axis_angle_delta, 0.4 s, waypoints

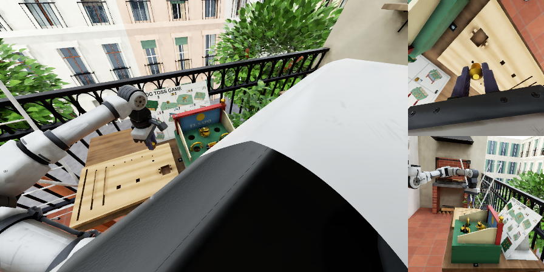R 647 -154 200, 1 1 -100, -63 78 0, 23. Base. Camera 228 -55 648, 49 -47 -73, -69 -72 0

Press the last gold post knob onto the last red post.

position: 4.3 -12.1 6.4; rotation: -0.59 -0.80 -0.14 0.3; gripper: 0.0
base: 0.0 0.0 0.0
